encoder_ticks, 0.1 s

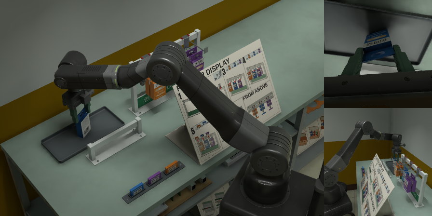R joints -13 57 44 0 78 -161, 737 88 100, 0 0 -100, -11 -99 0, 54. Torso joints 413. Base. Camera -204 1121 1363, 37 -64 -67, -87 -49 -2
1901,2701,2553,2048,2938,218,54,413,0,0,2048

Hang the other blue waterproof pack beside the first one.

1902,2683,2547,2048,2961,217,47,413,0,0,2048
